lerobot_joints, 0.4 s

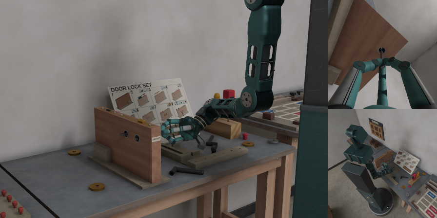R joints 37 -4 83 53 -85 -110, 408 46 154, 47 88 5, -14 2 99, 3, tips 0 -8 152, 7 4 152, -10 6 152. Torso joints 748. Base. Camera -189 1386 592, 40 -89 -23, -91 -41 0
{"j1.pos": 36.7, "j2.pos": -4.0, "j3.pos": 82.6, "j4.pos": 53.4, "j5.pos": -84.9, "j6.pos": -110.2, "grip.pos": 2, "thumb_x.pos": 0.0, "thumb_y.pos": -8.1, "thumb_z.pos": 151.5, "index_x.pos": 7.4, "index_y.pos": 4.3, "index_z.pos": 151.9, "middle_x.pos": -10.4, "middle_y.pos": 6.0, "middle_z.pos": 152.0, "t1.pos": 747.9, "forward.pos": 0.0, "left.pos": 0.0, "turn_left.pos": 0.0}

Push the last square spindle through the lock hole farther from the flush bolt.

{"j1.pos": 31.6, "j2.pos": -5.2, "j3.pos": 82.5, "j4.pos": 55.7, "j5.pos": -78.4, "j6.pos": -110.3, "grip.pos": 4, "thumb_x.pos": -1.0, "thumb_y.pos": 6.0, "thumb_z.pos": 143.5, "index_x.pos": -13.6, "index_y.pos": -3.7, "index_z.pos": 137.9, "middle_x.pos": 11.6, "middle_y.pos": -7.0, "middle_z.pos": 136.1, "t1.pos": 748.0, "forward.pos": 0.0, "left.pos": 0.0, "turn_left.pos": 0.0}
